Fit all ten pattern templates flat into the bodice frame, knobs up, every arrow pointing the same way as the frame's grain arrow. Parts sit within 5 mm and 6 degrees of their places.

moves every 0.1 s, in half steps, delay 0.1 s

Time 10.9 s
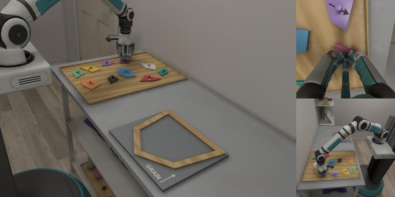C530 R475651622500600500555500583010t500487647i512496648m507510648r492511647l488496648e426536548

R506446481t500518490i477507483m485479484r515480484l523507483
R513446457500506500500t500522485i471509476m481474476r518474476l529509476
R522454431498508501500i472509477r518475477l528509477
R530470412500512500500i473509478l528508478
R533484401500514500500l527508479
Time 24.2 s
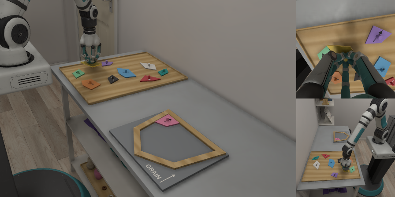C530 R433642586500600500589500454006t500490646i510497647m506509647r493509647l490497647e404501526

R552486436500462500500
R552494432500460500500
R552498432500460500500
R553498433500460500500
R553498433500460500500
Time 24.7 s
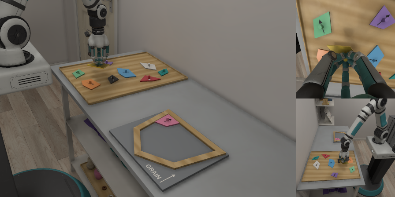C530 R448638568500600501599500489005t500490646i510497647m506509647r493509647l490497647e409497515

R553498433499460498500
R553498433499460498500
R553498433499460498500
R553498433499460498500
R553498433500460500500
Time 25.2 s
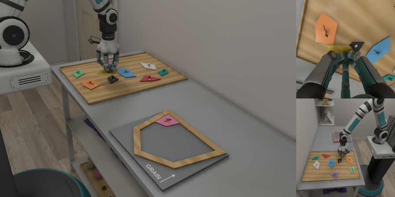C530 R462638550500600500597500526005t500490646i510497647m506509647r493509647l490497647e414496508

R553498433500460500500
R553498433499460498500
R552498432499460498500
R552498432499460498500
R553498433497460499500
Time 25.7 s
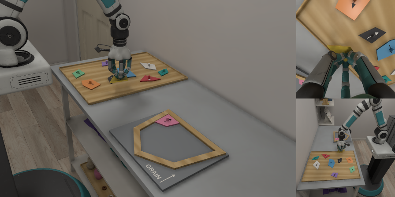C530 R475638535500600501583500556005t500490646i510497647m506509647r493509647l490497647e419496502

R553498433498460501500
R553500433500460500500
R553498433499460498500
R551498434499460498500
R551498434499460498500
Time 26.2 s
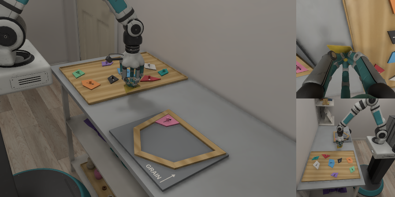C530 R491638516500600500554500584005t500490646i510497647m506509647r493509647l490497647e427499495

R553498433500460500500
R553498433500460500500
R553498433499460498500
R551500434499460498500
R551498434499460498500
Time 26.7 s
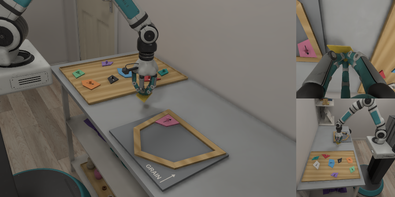C530 R506638498500600500520500598005t500490646i510497647m506509647r493509647l490497647e435503488

R551498434499460498500
R551498434500460500500
R552498436500460500500t500519487l528511477
R552498436499460498500
R551500434499460498500
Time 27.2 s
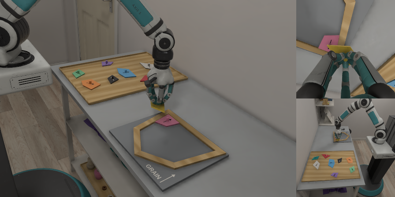C530 R520638481500600501483499598005t500490646i510497647m506509647r493509647l490497647e443510480

R551502434499460498500
R552508436499460498500
R550514437499462498500
R544520443500466500500
R536522453500472500500
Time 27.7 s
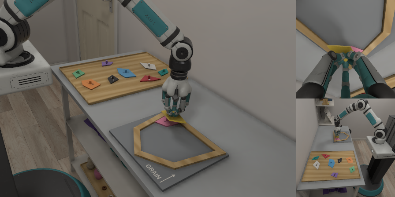C530 R533640465500600501452500588005t500490646i510497647m506509647r493509647l490497647e450518474

R523516470499482498500
R510508485499492498500
R503502496
R498500501499498498500
hold
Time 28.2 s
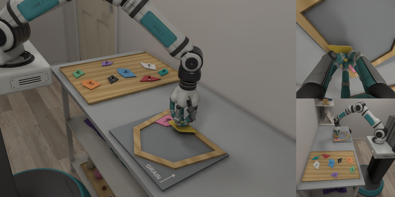C530 R539644458500600501439499580005t500490646i510497647m506509647r493509647l490497647e455525471

Rr518476477l528510478
hold
hold
R496498502
R495498503
hold
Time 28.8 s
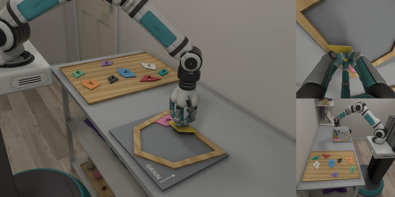C530 R539644458500600500439500579005t500490646i510497647m506509647r493509647l490497647e455524471

R496496502
hold
hold
R498506501500496500500
R498514501500490500500
R498520501
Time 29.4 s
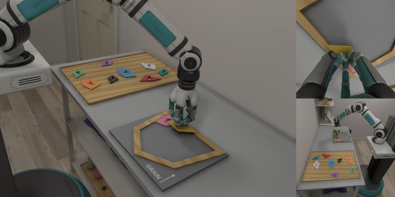C530 R538645459500600500437500578005t500490646i510497647m506509647r493509647l490497647e455525471

R498518501
R499514498
R500508500
R499504503
R498502505
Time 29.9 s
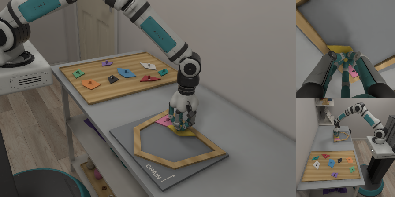C530 R539649459500600500435500576005t500490646i510497647m506509647r493509647l490497647e457527471

R498500505
hold
hold
Rt500514491i478507484m486480483r514481483l522508484
R498500501t500505497i492502495m495493495r505493495l508503495
Rt500499500i501500500m500501500r500501500l499500500
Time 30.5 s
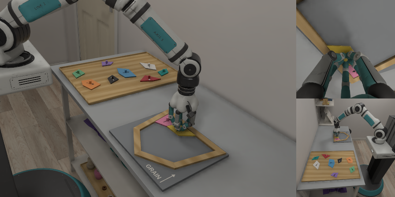C530 R539650459500600500435500576006t500489646i510497647m507509647r494509646l490497647e457527471

hold
Rm500501500r500501500
R498498501t500500499i500500499r499500499l499500499
R498488501t500498499i502499499m501502499r498502499l497499499
R497476504t500493499i507498499m504506499r496505499l493498499
R496454509t500491500i508497499m505508499r495507500l492497500
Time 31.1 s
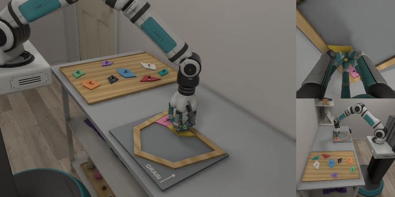C530 R539648459500600500435500576012t500486646i513496647m508511647r492511646l487496646e456526471

R494438519500504500500t500494501i506498500m504505500r497505501l495498501
R491430543500510500500t500498501i502499501r498502501
R487436570500514500500
R483452595500520500500
R482470607500526500500m499500500
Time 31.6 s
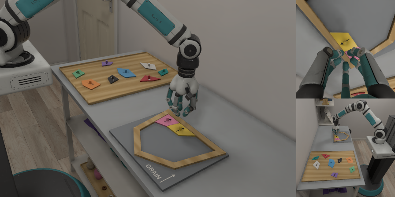C530 R537635468500600500440500580026t500479647i520493647m512517646r488517647l480494647e451518476

R481486610501528502500
R481494610501528502500
R481498610500528500500
R479498611500528500500
R479498611500528500500
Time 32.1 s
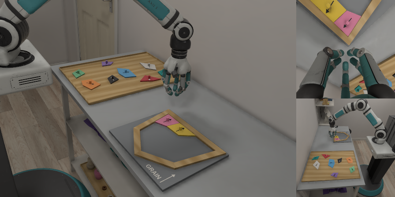C530 R532631500500600499464501593025t500479647i519494647m512517646r488517647l480494647e446514491

R481498610502528499500
R481498610502528499500
R481498610503528501500
R481498610501528502500
R483498609500528500500
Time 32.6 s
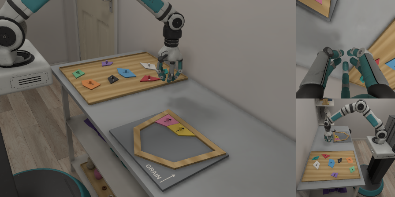C530 R528631527500600500487500599025t500479647i519494647m512517646r488517647l480494647e445515501

R481500610502528499500
R481498610502528499500
R483496609502528499500
R482498607500528500500
R482498607500528500500
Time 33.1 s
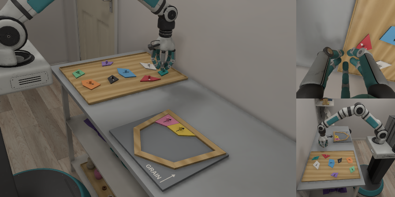C530 R523631560500600500516500599025t500479647i519494647m512517646r488517647l480494647e444522517

R480500608503528501500
R483498609503528501500
R483498609502528499500
R482498607502528499500
R481498605502526499500
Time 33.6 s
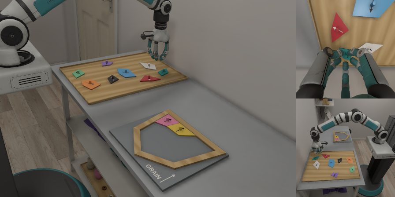C530 R518631590500600500541500591025t500479647i519494647m512517646r488517647l480494647e443534532

R483498593500522500500
R488500575500516500500
R493498547502510499500
R495498521
R497496504
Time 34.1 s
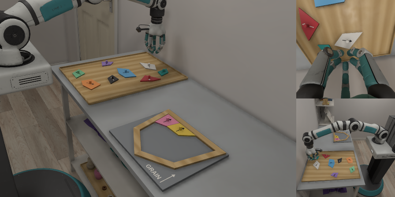C530 R515631610500600499555500584025t500479647i519494647m512517646r488517647l480494647e443547540

R499498498
hold
hold
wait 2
R500496496
R501496493
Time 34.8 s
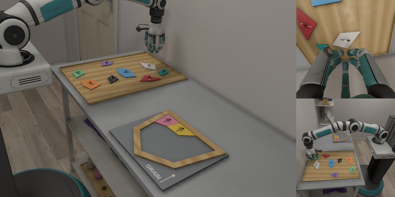C530 R515631610500600500555500584025t500479647i519494647m512517646r488517647l480494647e443547540

hold
R500498496
hold
hold
R493514495
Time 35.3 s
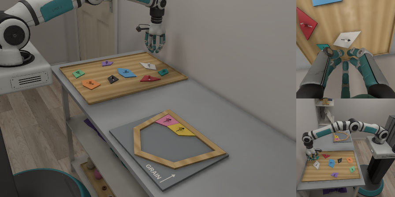C530 R515631610500600500555500584025t500479647i519494647m512517646r488517647l480494647e443547540

R486532491
R477552487
R475566486
R478568489
R486558491
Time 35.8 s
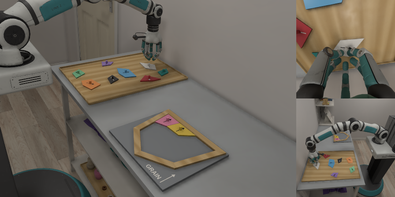C530 R511645608500600500555500584025t500479647i519494647m512517646r488517647l480494647e442546541

R493538495
R496518497
R499506498
hold
hold
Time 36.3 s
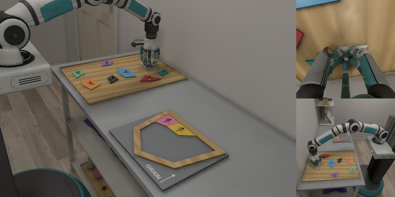C530 R510651607500600500555500584025t500479647i519494647m512517646r488517647l480494647e443548541

hold
R497496499t500504500i496502500m499497500r503497500l504501500
R496496500t500505500i494502500m498496500r503496500l506502500
Rt500505500r504496500
Rt500505500i494502499m497496500r504495499l506502499
R498498496501502502500t500505500i494502499m497496500r504495499l506502499
Rt500505500i494502500m497496500r503495500l506502500
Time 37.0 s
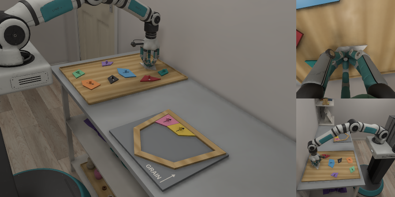C530 R509651608500600500555500584013t500486647i513496647m509513647r492512647l487496647e442548541

R499498498500500500500t500505500i499500500m497496500r500499500l501500500
R499498498t500501499m496495499r500500499
R499492498t500506497i491503495m496494496r505493496l509503495
R500480496t500513491i480507487m490485488r512483488l520507487
R500460491t500521487i471509479m484478480r517476480l529510479
